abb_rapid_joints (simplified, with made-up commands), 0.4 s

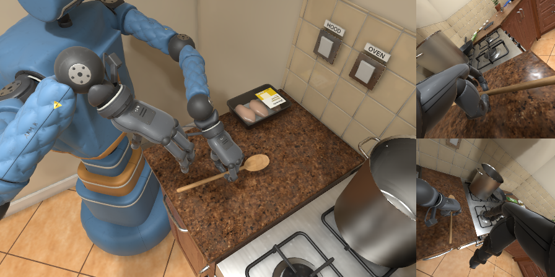R joints 113 67 -66 112 85 -99 44, 468 -340 311, 0 0 -100, 100 0 0, 96, tips 17 -13 122, 29 106 123, 6 107 125, -18 107 121. L joints 88 -15 -84 55 50 -58 48, 594 -215 64, 9 -9 -99, -86 50 -12, 0, tips 16 -35 107, 25 -54 109, 6 -45 64, -13 -42 57. Torso joints 345. Camera 641 -666 774, -14 62 -77, 97 23 0
T_ROB_R: MoveAbsJ [113.2,66.7,-65.5,112.3,85.3,-98.8,43.6], v10, fine, tool0;
T_ROB_R: g_MoveTo 96.0;
T_ROB_R: Set_thumb [16.8,-12.7,121.9];
T_ROB_R: Set_index [29.1,106.0,123.5];
T_ROB_R: Set_middle [5.6,107.0,124.6];
T_ROB_R: Set_ring [-18.0,106.8,121.1];
T_ROB_L: MoveAbsJ [88.4,-14.7,-84.2,55.1,50.2,-57.9,47.7], v10, fine, tool0;
T_ROB_L: g_MoveTo 0.0;
T_ROB_L: Set_thumb [16.4,-34.7,107.0];
T_ROB_L: Set_index [24.6,-54.4,109.4];
T_ROB_L: Set_middle [5.6,-45.1,63.8];
T_ROB_L: Set_ring [-13.5,-42.2,56.7];
Set_torso [345.1];

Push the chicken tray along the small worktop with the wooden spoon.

T_ROB_R: MoveAbsJ [113.0,66.8,-65.6,112.5,85.2,-98.6,43.6], v10, fine, tool0;
T_ROB_L: MoveAbsJ [94.8,-7.9,-86.0,60.4,55.9,-64.2,34.8], v300, fine, tool0;
T_ROB_L: Set_thumb [18.9,-45.4,102.6];
T_ROB_L: Set_index [23.6,-42.5,101.5];
T_ROB_L: Set_middle [5.6,-45.2,63.8];
T_ROB_L: Set_ring [-13.3,-41.4,57.2];
Set_torso [346.4];
